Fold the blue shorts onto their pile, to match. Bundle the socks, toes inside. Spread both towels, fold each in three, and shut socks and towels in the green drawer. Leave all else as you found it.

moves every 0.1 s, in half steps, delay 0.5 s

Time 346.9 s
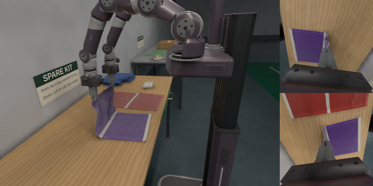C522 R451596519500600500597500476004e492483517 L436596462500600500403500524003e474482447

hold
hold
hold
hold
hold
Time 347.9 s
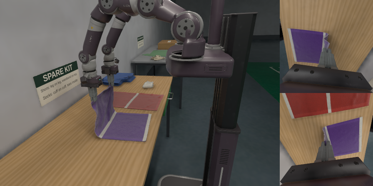C522 R450596519500600500597500476004e492483517 L436596462500600500403500524003e474482447

hold
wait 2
R503496500 L501496498
Re500504500 Le501506498
Re503506500 Le504508498
Re506510499 Le504508498
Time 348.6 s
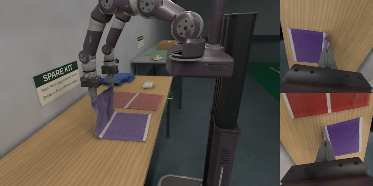C522 R450596519500600500597500476004e492483517 L436596462500600500403500524003e474482447

R503496500e507510501 Le506508499
Re507512501 Le507510498
Re507512501 Le510512497
Re507512501 Le510512497
Re507512501 Le510512497
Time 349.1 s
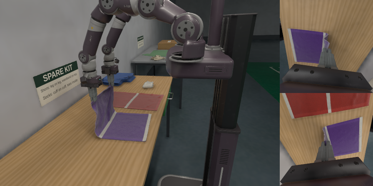C522 R450596519500600500597500476004e493484517 L436596462500600500403500524003e475483447

Re508514499 L502496501e507512498
R501498498e508514499 Le507512498
Re507514501 Le507512498
Re506512499 Le508514496
Re507512501 Le508514496
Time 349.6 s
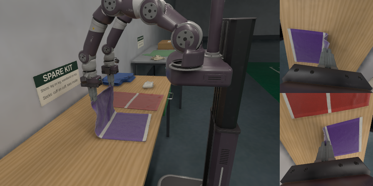C522 R450596519500600500597500476004e496486517 L436596462500600500403500524003e478485446

Re507516501 Le507514498
Re509516502 L503498500e507514498
Re507514501 Le508516496
Re507514501 L503500500e508516496
R503500500e507516501 Le507516498
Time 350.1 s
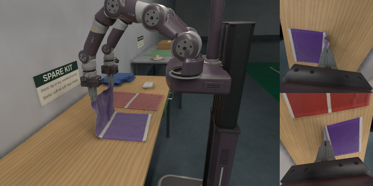C522 R450596519500600500597500476004e498488516 L436596462500600500403500524003e480488445

Re507518501 Le507516498
Re504514501 Le504512498
hold
hold
hold
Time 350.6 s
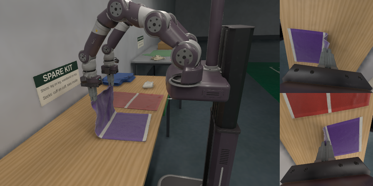C522 R450596519500600500597500476004e501491516 L436596462500600500403500524003e483491444

hold
hold
hold
L504500498
R506498499 L507500498 B501500500
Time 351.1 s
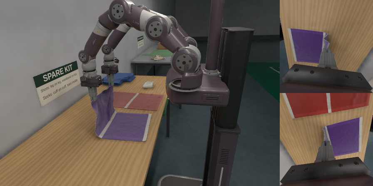C522 R450596519500600500597500476004e502493516 L436596462500600500403500524003e484492443

R508498499 L508498499 B503500500
R511498499 L510498500 B505501500
R511500499 L511498499 B506501500
R514500498 L515498497 B507501500
R518498496 L519498495 B508500500
R522498494 L524498496 B509501500
R524498496 L524498496 B511501500
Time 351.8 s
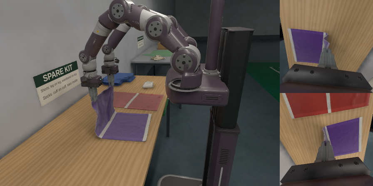C522 R451596519500600500597500476004e501492516 L436596462500600500403500524003e483491443

R525498497 L524498496 B512501500
R527498495 L524500496 B513501500
R527500495 L528500497 B513501500
R529498495 L532498495 B514501499
R532498495 L534498496 B515502499
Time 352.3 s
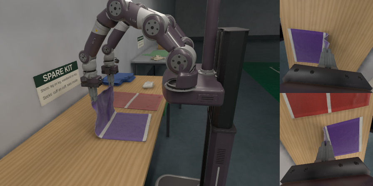C522 R450596519500600500597500476004e499490517 L436596462500600500403500524003e481488444

R535496494 L534498496 B516502500
R533498493 L533500493 B516502500
R532500495500500497500 L533498493 B516501500
R534498496 L535498494 B517501500
R537498496 L535498494 B517501500
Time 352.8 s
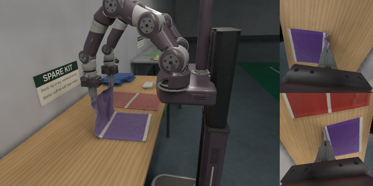C522 R450596519500600500597500476004e495486517 L436596462500600500403500524003e477485445

R535498494 L535498494 B517502500
R535500494 L535498494 B517502500
R533498493 L536498493 B516502500
R533498493 L535500494 B516501500
R535498494 L534498496 B516501500
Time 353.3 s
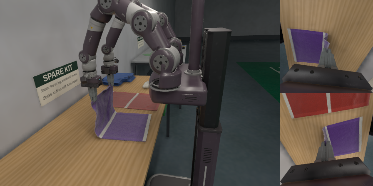C522 R450596519500600500597500476004e491483518 L436596462500600500403500524003e473482445

R532498495 L531498496498498499500 B515502499
R529500495 L529500495 B514502499
R529498495 L531500493 B514501500
R528498494 L528498494 B513501500
R524498496 L525498497 B512501500
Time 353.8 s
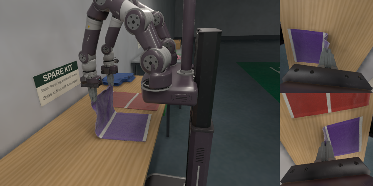C522 R450596519500600500597500476004e486480518 L436596462500600500403500525003e468479446

R525498497 L522498497 B511501500
R522498497 L521498496 B510501500
R518500496 L521498496501500498500 B509501500
R515498497 L518498496 B508501500
R514498498 L514498498 B506501500
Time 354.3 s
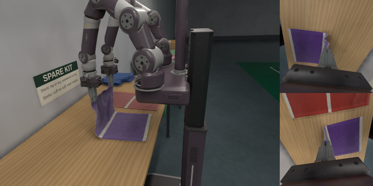C522 R450596519500600500597500476004e482478519 L435596462500600500403500524003e464477447

R511498499 L511498499 B505500500
R510498497 B503500500
L506500499 B502500500
L506500499
hold
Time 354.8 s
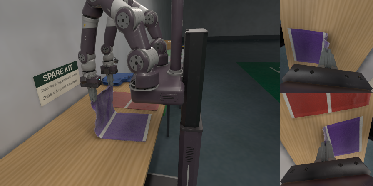C522 R450596519501600500597499476004e479476519 L435596462501600500403500524003e462476447

hold
hold
hold
hold
R494504501 L494504501
